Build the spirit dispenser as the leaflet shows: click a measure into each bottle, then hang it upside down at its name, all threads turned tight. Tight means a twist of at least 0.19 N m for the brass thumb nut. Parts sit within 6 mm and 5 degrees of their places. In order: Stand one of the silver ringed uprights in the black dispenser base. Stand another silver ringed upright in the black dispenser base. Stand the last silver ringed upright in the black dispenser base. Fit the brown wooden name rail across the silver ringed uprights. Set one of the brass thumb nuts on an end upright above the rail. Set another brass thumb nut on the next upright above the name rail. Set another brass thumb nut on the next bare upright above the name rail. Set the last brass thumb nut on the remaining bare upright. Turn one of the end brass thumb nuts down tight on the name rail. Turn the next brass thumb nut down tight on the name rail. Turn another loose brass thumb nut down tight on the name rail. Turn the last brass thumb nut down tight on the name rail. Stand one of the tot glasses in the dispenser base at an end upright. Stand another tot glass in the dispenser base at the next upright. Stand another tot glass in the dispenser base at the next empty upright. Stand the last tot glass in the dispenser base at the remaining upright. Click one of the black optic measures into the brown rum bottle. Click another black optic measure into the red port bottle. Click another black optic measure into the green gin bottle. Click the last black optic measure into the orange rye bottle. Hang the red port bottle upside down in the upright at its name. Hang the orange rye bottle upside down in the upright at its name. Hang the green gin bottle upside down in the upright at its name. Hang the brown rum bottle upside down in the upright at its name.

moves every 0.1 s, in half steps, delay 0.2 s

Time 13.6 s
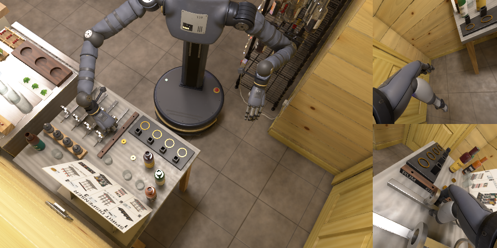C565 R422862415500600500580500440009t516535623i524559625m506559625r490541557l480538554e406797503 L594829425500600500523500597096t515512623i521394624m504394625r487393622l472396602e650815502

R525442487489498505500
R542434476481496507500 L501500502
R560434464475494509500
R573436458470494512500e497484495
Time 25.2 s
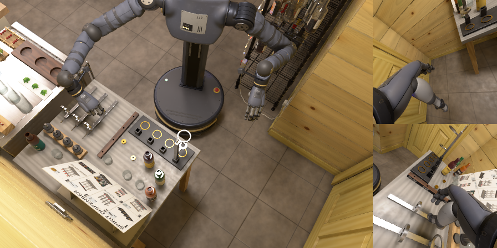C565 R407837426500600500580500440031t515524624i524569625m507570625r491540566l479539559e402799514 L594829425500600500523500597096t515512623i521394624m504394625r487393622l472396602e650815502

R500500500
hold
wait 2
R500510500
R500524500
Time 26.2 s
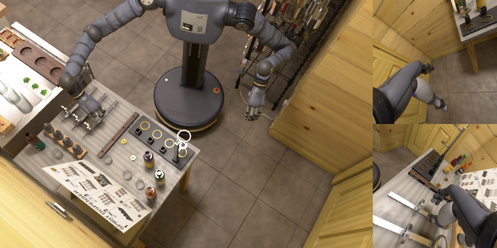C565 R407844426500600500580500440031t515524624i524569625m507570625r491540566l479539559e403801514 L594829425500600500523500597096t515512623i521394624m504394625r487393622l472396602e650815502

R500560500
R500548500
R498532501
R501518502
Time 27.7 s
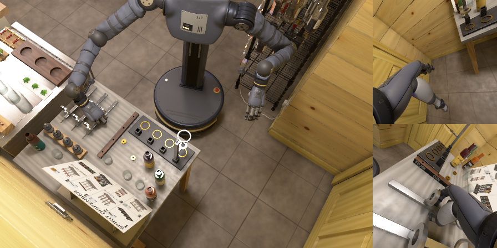C565 R407862426500600500580500440023t516527624i524566625m507566625r491540566l479539559e407808513 L594829425500600500523500597096t515512623i521394624m504394625r487393622l472396602e650815502

Rt500503500i500495500m500496500
Ri500495500m500496500
Rt500503500i500495500m500496500
Rt500499500i500501500m500498500
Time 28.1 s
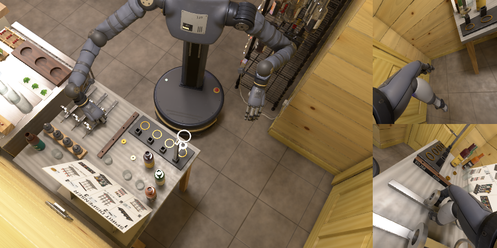C565 R407862426500600500580500440016t515530624i524561625m507561625r491540566l479539559e407808513 L594829425500600500523500597096t515512623i521394624m504394625r487393622l472396602e650815502

Rt502521493i498490496m499491496r499500499l500500499
Rt505541478i496480490m498482489r500500497l500500497
Rt509553464i495472485m498475483l501500497
Rt509551465r500500497
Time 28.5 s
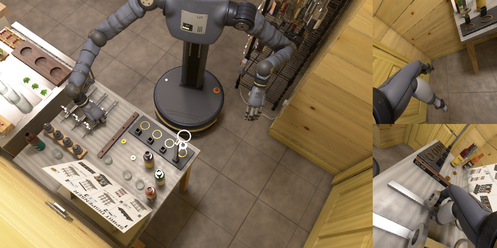C565 R407862426500600500580500440011t515532624i523558625m507558625r490540565l479539559e407808513 L594829425500600500523500597096t515512623i521394624m504394625r487393622l472396602e650815502

Ri495471484m496474483r500500497l501501498
Rl500500498
Rr500500497l500500498
Rr500500497l500500498
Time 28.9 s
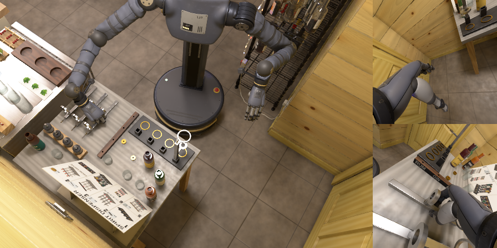C565 R407862426500600500580500440009t515534623i523558625m506558624r490540561l479540556e407808513 L594829425500600500523500597096t515512623i521394624m504394625r487393622l472396602e650815502

hold
Rr500501498l500501498
hold
hold
Rr499501499l500501499
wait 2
Rr500501499l502497503
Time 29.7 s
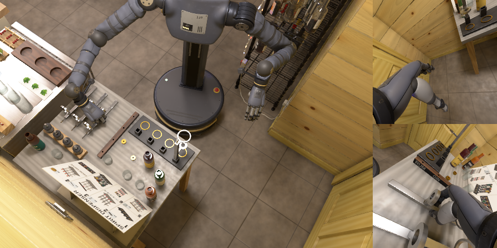C565 R407862426500600500580500440009t515534623i524558625m506558624r490542557l478542552e407808513 L594829425500600500523500597096t515512623i521394624m504394625r487393622l472396602e650815502

hold
hold
Rl501499501
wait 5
R500490500
R503480498498500501500
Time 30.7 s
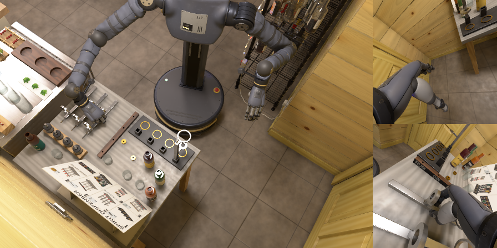C565 R407862426500600500580500440009t515534623i524558625m506558624r490542556l480538554e407808513 L594829425500600500523500597096t515512623i521394624m504394625r487393622l472396602e650815502

R515464493495500503500
R529452486490500506500
R552448474485502510500e490490514
R573452465483504514500
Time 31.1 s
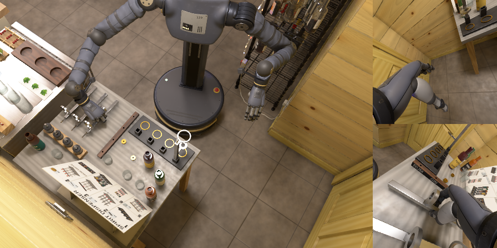C565 R410856425498600497580500440009t515534623i524558625m506558624r490542556l480538554e406807514 L594829425500600500523500597096t515512623i521394624m504394625r487393622l472396602e650815502

R583454459479504516500
R586454457476504515500
R586452457472504515500
R585452458471504518500
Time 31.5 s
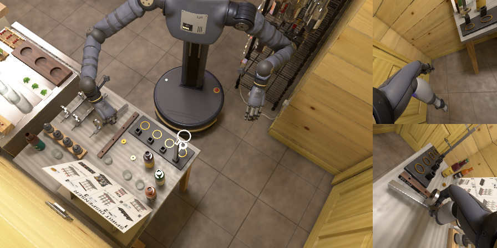C565 R425846416487598483579500438009t515534623i524558625m506558624r490542556l480538554e405806515 L594829425500600500523500597096t515512623i521394624m504394625r487393622l472396602e650815502

R582450457470504519500
R580448458466504521500
R580450458463504524500
R580450458461504525500
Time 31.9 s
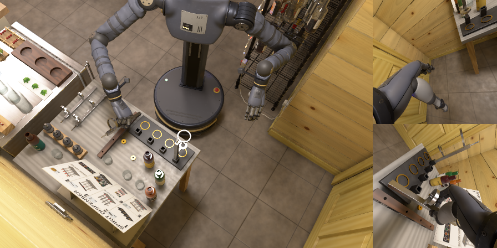C565 R443835406473589462577497436009t515534623i524558625m506558624r490542556l480538554e409809510 L594829425500600500523500597096t515512623i521394624m504394625r487393622l472396602e650815502

R580448458460504526500
R580450458458504527500
R579456457456504528500
R578462455454506529500
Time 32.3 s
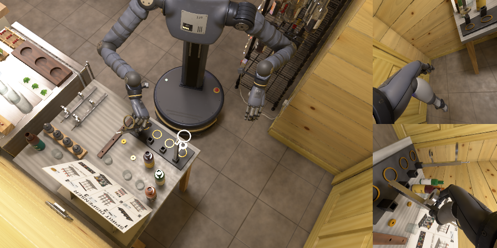C565 R460823396456567440576492435009t515534623i524558625m506558624r490542556l480538554e418815502 L594829425500600500523500597096t515512623i521394624m504394625r487393622l472396602e650815502

R578476455452506528500
R571494459455504526500
R552508469466502521500
R530514483479500516500
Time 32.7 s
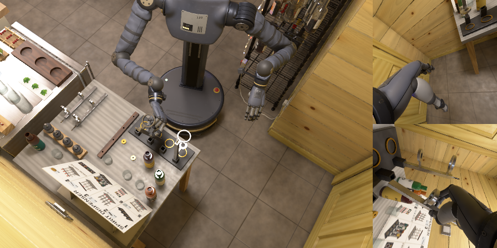C565 R478815385443533425576485436009t515534623i524558625m506558624r490542556l480538554e435824494 L594829425500600500523500597096t515512623i521394624m504394625r487393622l472396602e650815502

R512512492491500508500
R502504499497500502500
hold
hold
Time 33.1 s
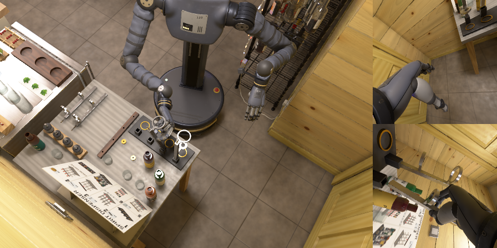C565 R484816381440517422577484438009t515534623i524558625m506558624r490542556l480538554e445830494 L594829425500600500523500597096t515512623i521394624m504394625r487393622l472396602e650815502

hold
R497504499502498499500
R497508499502494499500
R498510501502496499500
R499508503
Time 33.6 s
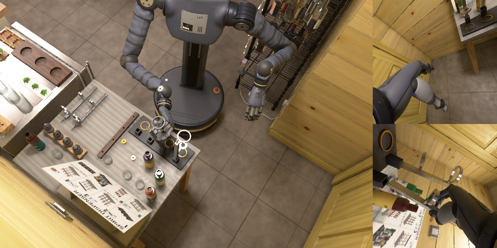C565 R483817381441517421577484439009t515534623i524558625m506558624r490542556l480538554e445830494 L594829425500600500523500597096t515512623i521394624m504394625r487393622l472396602e650815502

R501506502
R500504500
R496502500
R491502501
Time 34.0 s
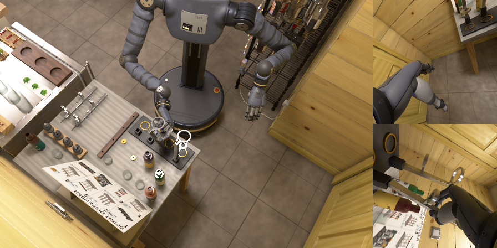C565 R483819381442518420578484440009t515534623i524558625m506558624r490542556l480538554e444830495 L594829425500600500523500597096t515512623i521394624m504394625r487393622l472396602e650815502

R491500501
R491500501
R490500499
R490500499
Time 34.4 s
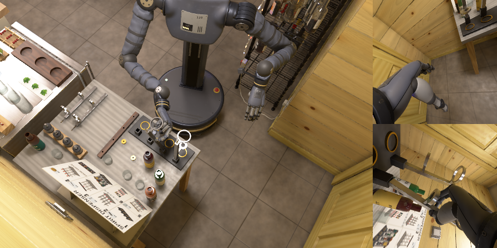C565 R482819381442518420578484440009t516534623i524558625m506558624r490542556l480538554e443830496 L594829425500600500523500597096t515512623i521394624m504394625r487393622l472396602e650815502

R491500501
R493500500
R498504501499500506500
R508506502499500510500
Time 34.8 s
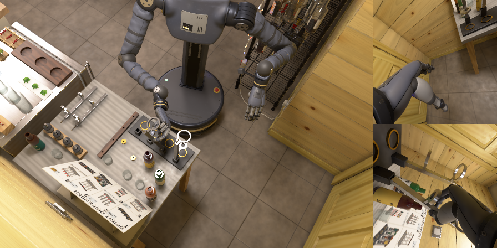C565 R480819381442518420578483440009t517534623i524558625m506557624r490542556l480538554e442830496 L594829425500600500523500597096t515512623i521394624m504394625r487393622l472396602e650815502

R523508502498500515500
R530506502497500518500
R533508503498500520500
R533510503497500518500
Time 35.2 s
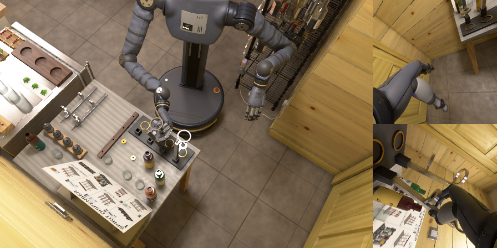C565 R483820382441512420579489440009t517534623i524558625m506557624r490542556l480538554e443831496 L594829425500600500523500597096t515512623i521394624m504394625r487393622l472396602e650815502

R527510502498500515500
R520506502499500513500
R513500501
hold
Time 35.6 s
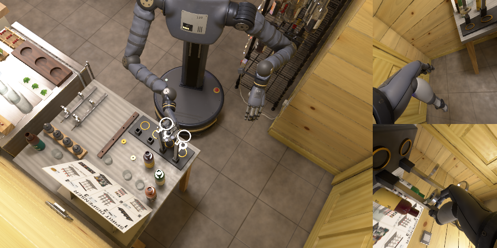C565 R489822382440503420580499440009t516534623i524558625m506557624r490542556l480538554e447832495 L594829425500600500523500597096t515512623i521394624m504394625r487393622l472396602e650815502

hold
hold
R500504500
R500514500
R501524502
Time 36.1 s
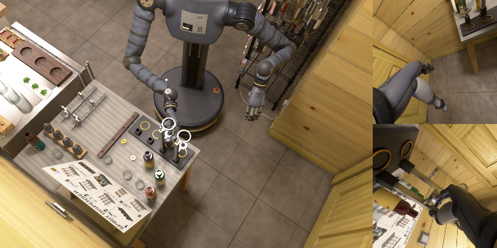C565 R490822382440502420580500440009t516534623i524558625m506557624r490542556l480538554e448832494 L594829425500600500523500597096t515512623i521394624m504394625r487393622l472396602e650815502

R500528500
R500524500
R500514500
R501504502
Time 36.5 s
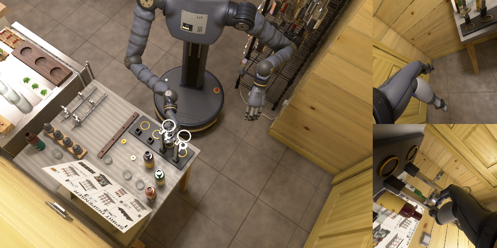C565 R490828382440502420580500440009t516534623i524558625m506557624r490542556l480538554e449833496 L594829425500600500523500597096t515512623i521394624m504394625r487393622l472396602e650815502

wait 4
R500502500t504529487i497485494m499486493l500499500
Rt501500500i500499500m500499500l500500501
Rt500499500i500501500m500501500l500501500
Rt500498500i500503500m500502500l500501500
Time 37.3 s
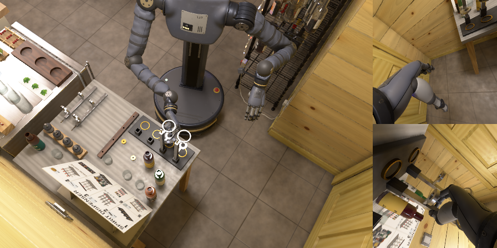C565 R490829382440502420580500440009t516533623i524558625m506558624r490542556l479538554e450834497 L594829425500600500523500597096t515512623i521394624m504394625r487393622l472396602e650815502

Rt500498499i500504499m500504499
Rt500494500i500508500m500508500r500499502l501500502
Rt500493500i500508500m500510500r500497503l500500503
Rt500495501m500507501r500498506
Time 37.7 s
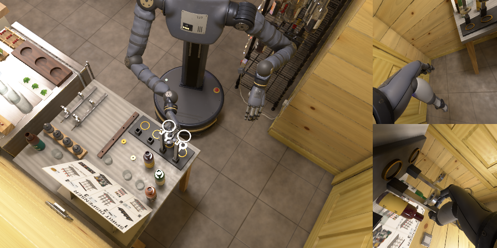C565 R490829382440502420580500440016t515530624i524561625m506560625r490542556l479539554e450834497 L594829425500600500523500597096t515512623i521394624m504394625r487393622l472396602e650815502

Rr500499504l500501503
Rr500500503l501501503
Rt500501500r500500502l501500502
Rr500500502
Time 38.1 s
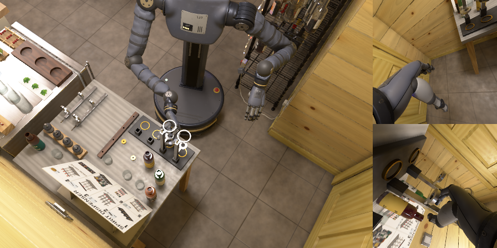C565 R490829382440502420580500440030t515524624i524569625m506569625r490540561l478539557e450834497 L594829425500600500523500597096t515512623i521394624m504394625r487393622l472396602e650815502

Rr500500502
Rr500500502
Rr500500502
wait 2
R506498510
R516498521
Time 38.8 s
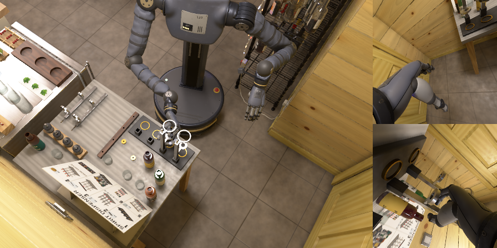C565 R490829382440502420580500440030t515524624i524569625m506570625r490540566l479539559e450834497 L594829425500600500523500597096t515512623i521394624m504394625r487393622l472396602e650815502

R529500538
R539500554
R543498560
R539496561503500498500
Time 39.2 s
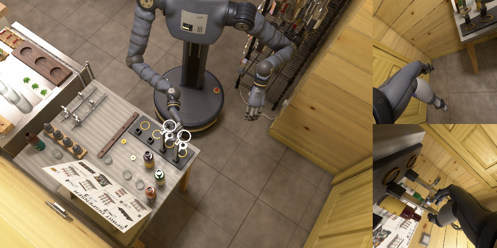C565 R495829389440502420580500440030t515524624i524569625m506570625r490540566l479539559e451836499 L594829425500600500523500597096t515512623i521394624m504394625r487393622l472396602e650815502

R516494559513502491500
R486492556526504486500e479500518
R446492549536504482500e451488512
R414492540539504480500e433480510
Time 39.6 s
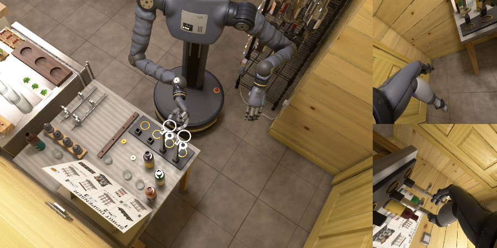C565 R501828402440511421580501440030t515524624i524569625m506570625r490540566l479539559e454839506 L595829425500600500523500597096t515512623i521394624m504394625r487393622l472396602e650815502

R398494534539504480500
R393496530538506481500
R391498527536506482500
R391500527534504483500
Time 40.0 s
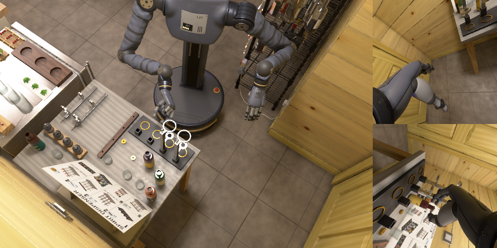C565 R482828411442541430579507439030t515524624i524569625m506570625r490540566l479539559e440835508 L594829425500600500523500597096t515512623i521394624m504394625r487393622l472396602e650815502

R391502527531504482500
R393502525530502481500
R393504525531502478500
R392504528531502478500
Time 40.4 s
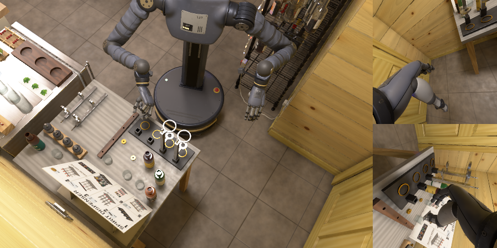C565 R458829418447564445578512439030t515524624i524569625m506570625r490540566l479539559e422826514 L594829425500600500523500597096t515512623i521394624m504394625r487393622l472396602e650815502

R392504528530502476500
R392504528527504476500
R393504530526504474500
R393504530527502471500e478466521
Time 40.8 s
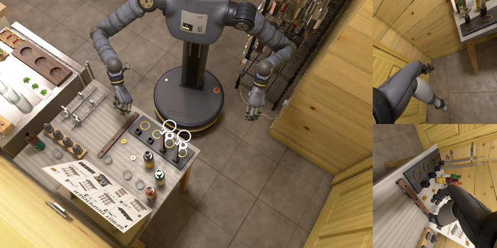C565 R434830424459583462579512440030t515524624i524569625m506570625r490540566l479539559e408813523 L594829425500600500523500597096t515512623i521394624m504394625r487393622l472396602e650815502

R392502528526502469500e485474507
R392506528526502469500
R397510528526502469500
R406516524527502471500
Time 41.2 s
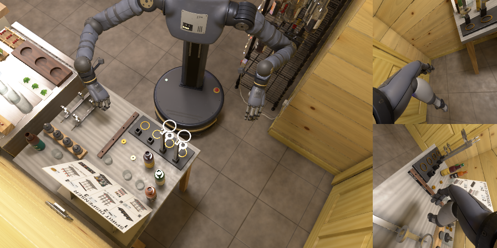C565 R411832432479596481580506441030t515524624i524569625m506570625r490540566l479539559e402805528 L594829425500600500523500597096t515512623i521394624m504394625r487393622l472396602e650814502

R433520517521502477500
R460520509515502486500
R482512505508500495500
R497504502
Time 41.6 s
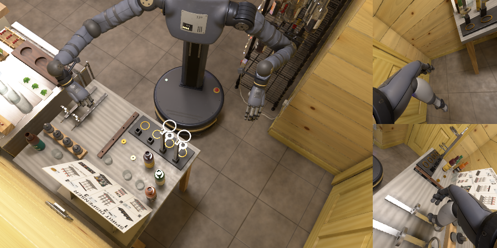C565 R393835437499600497580500440030t515524624i524569625m506570625r490540566l479539559e401801522 L594829425500600500523500597096t515512623i521394624m504394625r487393622l472396602e650815502

hold
hold
hold
R500510500
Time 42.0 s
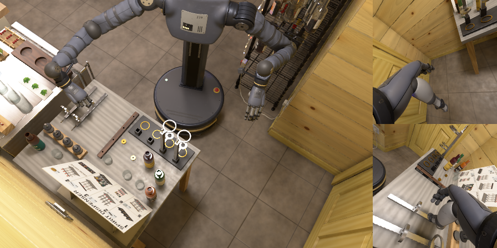C565 R392836438500600500580500441030t515524624i524569625m506570625r490540566l479539559e402801520 L594829425500600500523500597096t515512623i521394624m504394625r487393622l472396602e650815502

R500524500
R500544500
R500560500
R501568502
